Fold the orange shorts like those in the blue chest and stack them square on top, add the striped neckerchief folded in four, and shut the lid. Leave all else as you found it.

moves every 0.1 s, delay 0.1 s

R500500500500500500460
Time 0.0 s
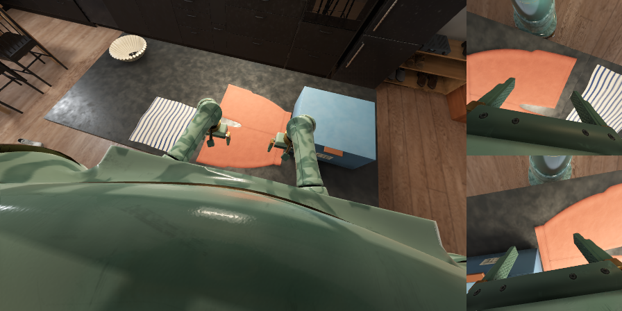C568 R556664323500600500403500523110e556606250 L478663336500600499403500523110e445607273 E514568

R503499498500495500460
R508498496500488500460
R512498494500483500470
R514498493500482500500
R514498493500482500500
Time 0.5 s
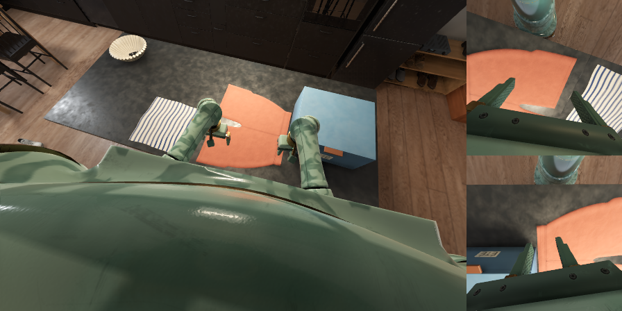C568 R560663321500600500400500506045e560606248 L478664336500600499403500523110e445607273 E514568

R513498494500481500500
R513498494500481500500
R513499494500482500500
R513499494500482500500
R513498494500482500500
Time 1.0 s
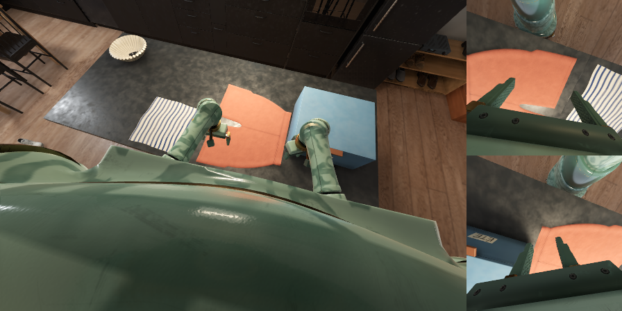C568 R567662318500600501404500472045e568607245 L478664336500600499403500523110e445607273 E514568

R513498493499482500500
R513498493499482500500
R513498494500481500500
R513498494500482500500
R513498494500482500500
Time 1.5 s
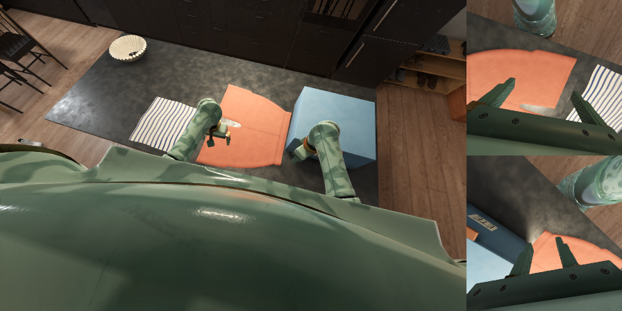C568 R574661315500600500419500441045e576606242 L478664336500600499403500523110e445607273 E514568

R513498494500482500500
R513498494500482501500
R513499494500482501500
R513499494500482500500
R513498494500481500500
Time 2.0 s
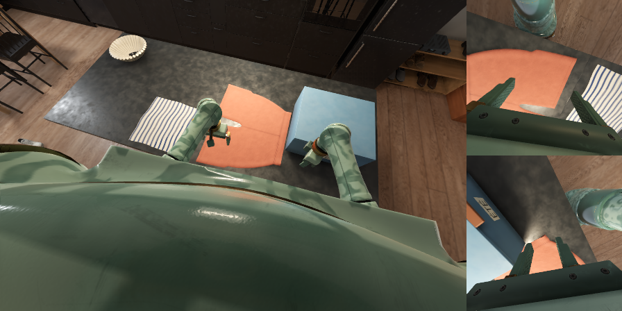C568 R581661312500600500442500418045e585604239 L478664336500600499403500523110e445607273 E514568

R513497493500481500500
R513498494500482500500
R510499495500487500500
R505499498500494500500
hold
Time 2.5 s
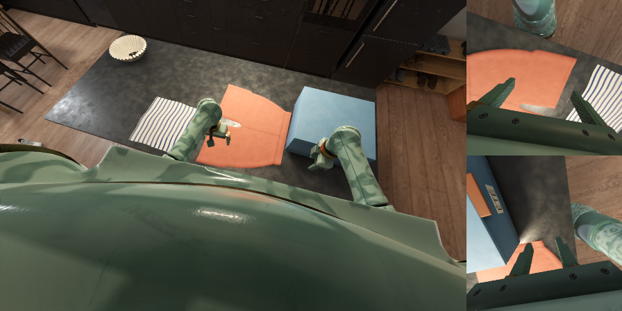C568 R587660309500600500468500405045e593601237 L478664336500600499403500523110e445607273 E514568

hold
hold
R500500499
R500500498 B500499501
R500500497 B501499503
R500499496500501500500 B501498505
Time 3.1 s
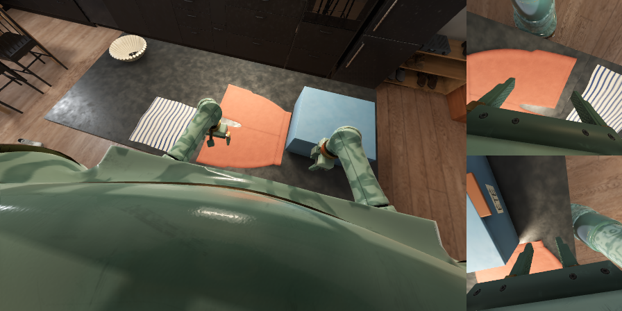C568 R587660309500600500469500405045e593601236 L478664336500600499403500523110e445607273 E514568

R501499495500502500500 B501498507
R501500494500502500500 B502497508
R501500492500502500500 L500499499 B502497509
R501500492500502500500 B502496511
R501500491500502500500 B503496512
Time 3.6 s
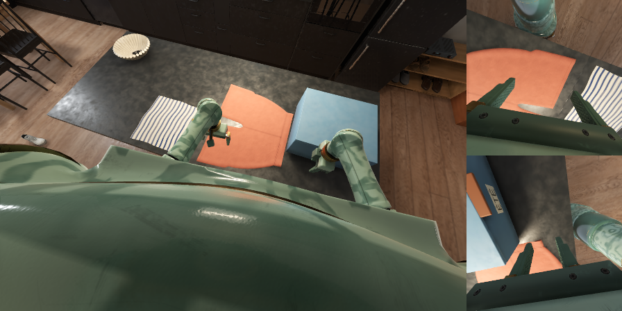C568 R587660306500600500466500406045e594601234 L478663336500600499403500523110e445607273 E514568

R501500490500503500500 B503495513
R501500489500503500500 B503495515
R501500488500503500500 B503494517
R501500486500504500500 B504494517
R501499486500504500500 B504493518
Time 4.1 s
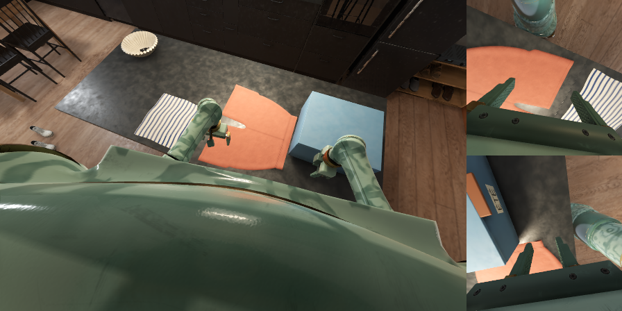C568 R588660301500600500461500408045e595601228 L478663336500600499403500523110e445607273 E514568

R501499485500504500500 B504493519
R500500485499504500500 B505492521
R499500484499504500500 B505492522
R499500484500504500500 B505492522
R500500483500505500500 B505492523
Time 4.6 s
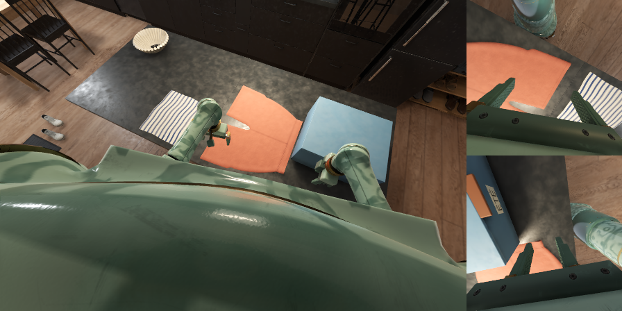C568 R588660293500600500455500411045e596600221 L478663336500600499403500523110e445607273 E514568

R500500482500505500500 B505492524
R499500481500505500500e497498482 B505491525
R498499481500505500500 B505491524
R498499481500505500500 B506491524
R498500481500505500500 B506491525
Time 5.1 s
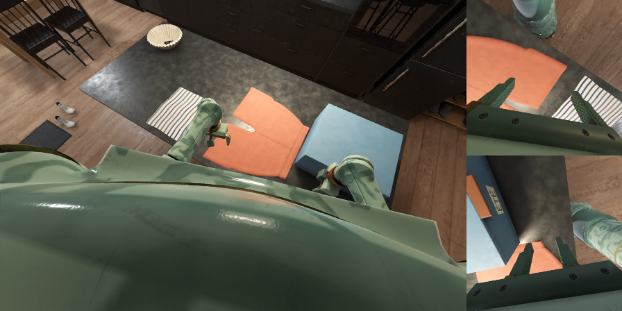C568 R588660283500600500447500415045e596599211 L478663336500600499403500523110e445607273 E514568

R497500482500505500500 B506491526
R497500482500505500500 B505491526
R497500481499505500500 B505491525
R496500481499505500500 B505491525
R496500481500505500500 B506491525
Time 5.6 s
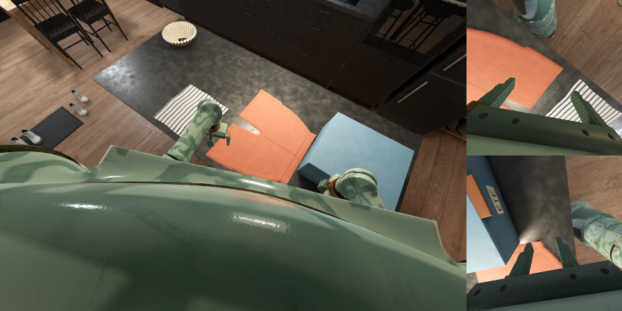C568 R586660274500600500439500421045e595597202 L478664336500600499403500523110e445607273 E514568

R496500482500505500500 B506491525
R495500483500505500500e493495483 B506491525
R495499483500505500500e493496483 B505492524
R495499483500505500500e494495484 B505492523
R495500483500504500500 B505492522
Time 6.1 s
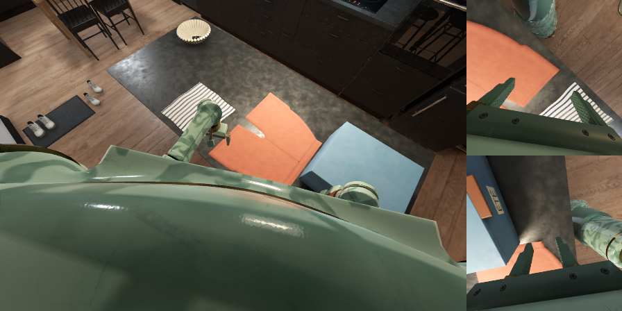C568 R584660264500600500432500427045e593594193 L478664336500600499403500523110e445607272 E514568

R495500485500504500500 B505492522
R495500486500504500500 B504492521
R495500486500504500500 B504493520
R494500486500504500500 B504493519
R494499487500504500500 B504494518
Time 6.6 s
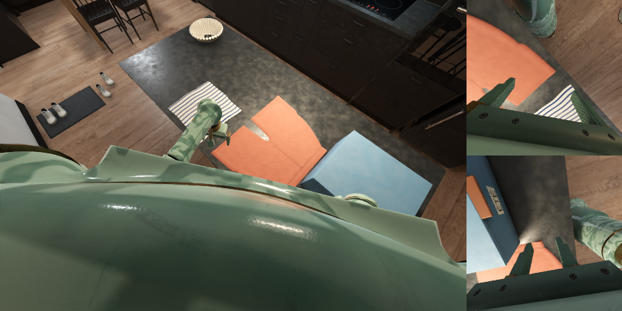C568 R581660256500600500427500432045e590590185 L478663336500600499403500523110e445607272 E514568

R495499489500503500500 B504494517
R496500490500503500500 B503494515
R496500491500503500500 B503495514
R496500491500503500500 B503496512
R496500492500502500500 B503496511
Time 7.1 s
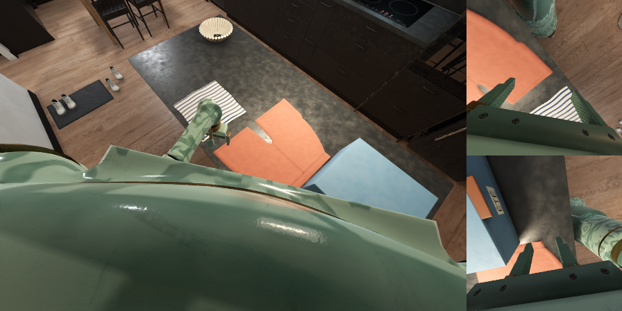C568 R579660250500600500422500437045e588587180 L478663336500600499403500523110e445607272 E514568

R496499493 B502496510
R498499495500501500500 B501497509
R499500495500502500500 B501498507
R498500496 B501498505
R498500498 B501498504
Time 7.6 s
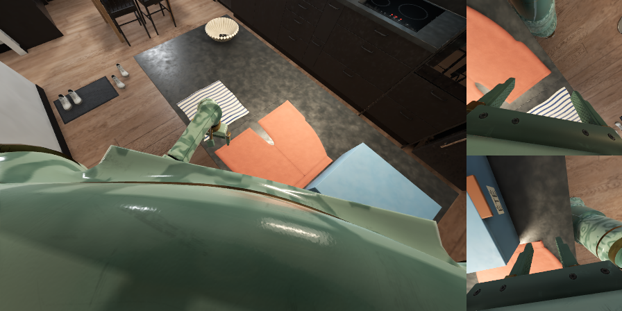C568 R578660247500600500420500439045e587586177 L478663336500600499403500523110e445607273 E514568

R499500499
hold
hold
R499499500
hold
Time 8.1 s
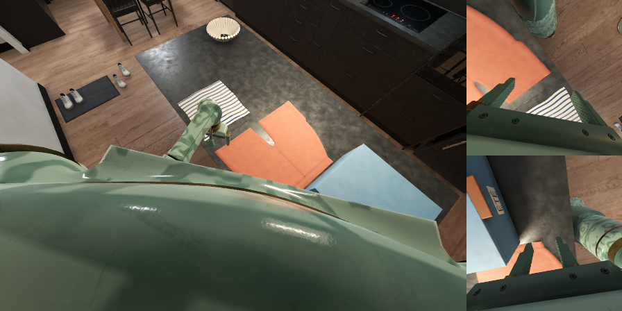C568 R577660246500600500420500440045e587585177 L478663336500600499403500523110e445607273 E514568

hold
R500500500
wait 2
R507504498504500494500
R515508496509500488500
R519510495511500486500
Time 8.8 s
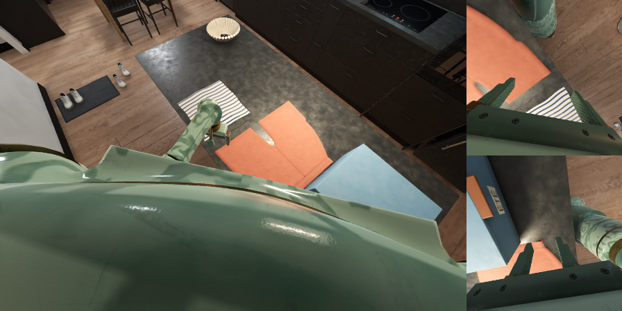C568 R578661246503600502420504440045e586585176 L478663336500600499403500523110e445607273 E514568

R519509495511500486500
R518509495511500485500
R518508496511499485500
R518508496511499485500
R518508495511500485500
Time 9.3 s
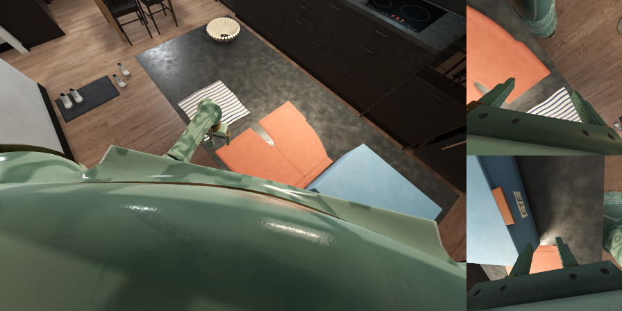C568 R588666244528594522425535444045e582580169 L478663336500600499403500523110e445607273 E514568

R518508495511500485500
R518507494511500485500
R518507495511500486500
R517507495511500486500
R517507495511500485500
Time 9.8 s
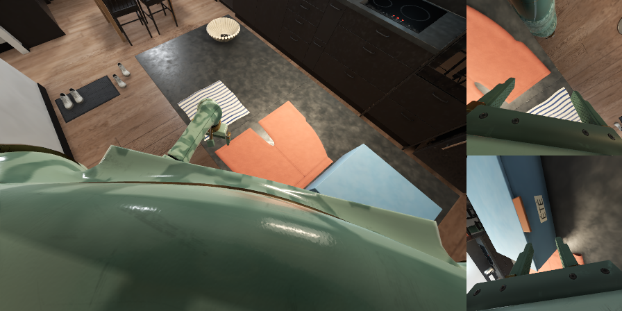C568 R599670242552575540440566455045e568580166 L478663336500600499403500523110e445607273 E514568

R517507494511500485500
R516507494511500486500
R517506494510499486500
R517506495510499485500
R517506495511500485500
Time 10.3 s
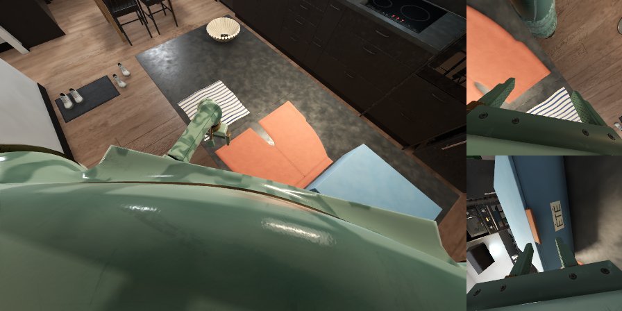C568 R607674239568553551458585468045e562585170 L479663336500600499403500523110e446607273 E514568

R517505495512500486500
R515504495511500487500
R509503497506500492500
hold
R500500499500500500500
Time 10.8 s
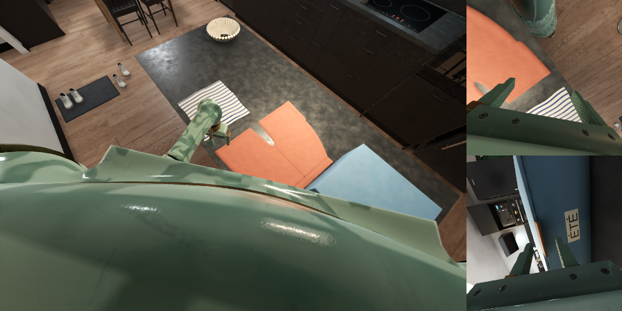C568 R615676236576526559480597484045e565594180 L478663336500600499403500523110e445607273 E514568

hold
hold
E498499
E483493
E456480
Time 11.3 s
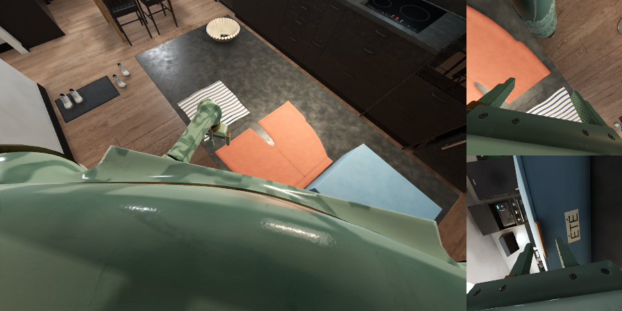C567 R615676237576526559480597484045e566594180 L478663336500600499403500523110e445607272 E513568

E421465
E389450
E366440
E357436
E363439
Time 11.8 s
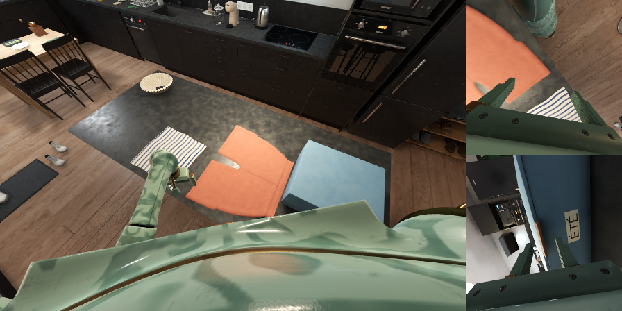C555 R602679286540526588489597476045e585597213 L435666310500600499403500475110e436610239 E486556

E381447
E412461
hold
hold
hold
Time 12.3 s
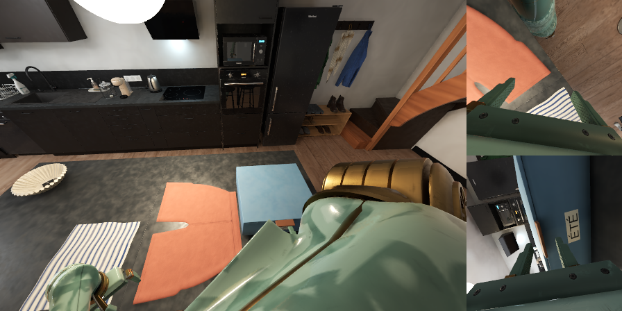C542 R563683326491526596503597474045e584601254 L406671264500600499428500430110e442614202 E456542

hold
hold
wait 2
R498499511
R497499523
R496498530
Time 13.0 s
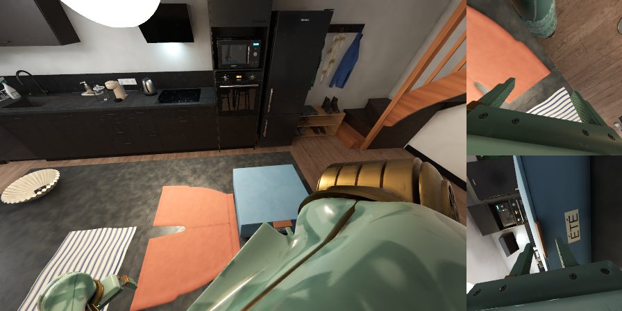C541 R562684328490526596503597474045e584601256 L405671263500600500429500429110e442615202 E455542

R497497528
R498492518
R500486507
R500483500499500500500
R500481499499500500500
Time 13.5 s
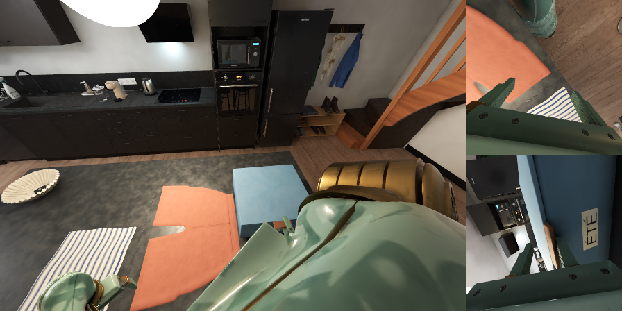C542 R560680339490526596503596474045e586601260 L405671263500600499429500429110e442615201 E455542

R500481500498500500500
R500480502497500500500
R500475505496500499500
R499471509495500499500
R499470513494500499500
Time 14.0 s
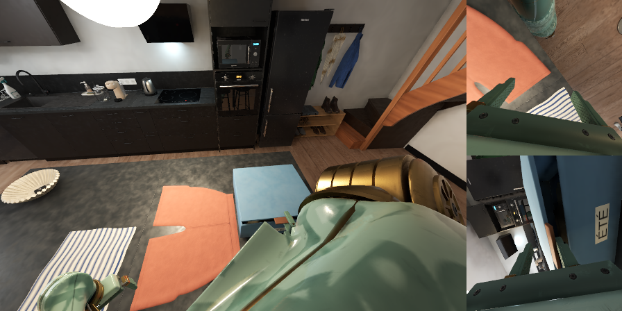C541 R560670340490532594503595469045e593594255 L405671263500600499429500429110e442615201 E455542

R498471516494500499500
R498471519494500499500
R497472520494500500500
R497472516496500500500
R498471513
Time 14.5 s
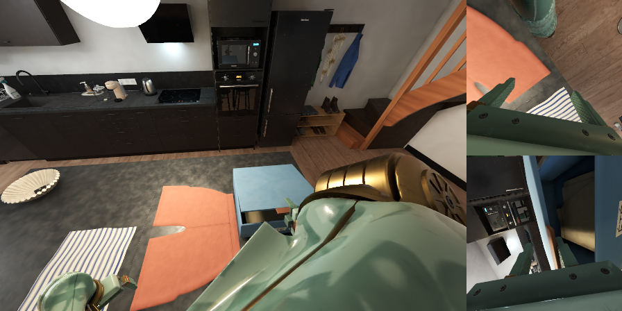C541 R560655347491543590504590457045e600586254 L405671263500600500429500429110e442615202 E455542

R499469513500500500500
R500467515
R499466516499500500500
R499467518
R499468519499500499500
